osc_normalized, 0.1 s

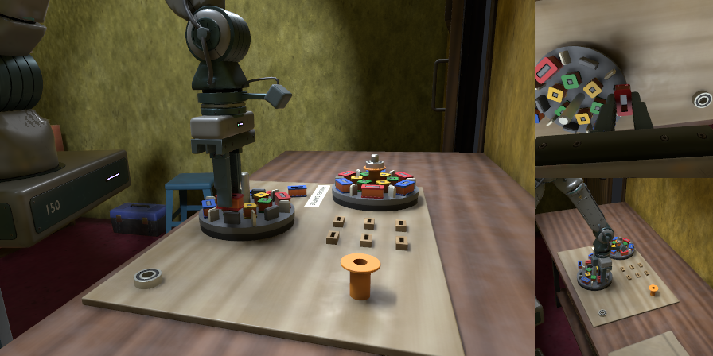R 464 -79 880, -1 0 -100, -27 -96 1, 20. Camera 578 -614 1042, -10 96 -25, 99 9 -5

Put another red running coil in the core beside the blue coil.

[-0.005, 0.013, -0.009, -0.007, -0.009, 0.009, 1.00]
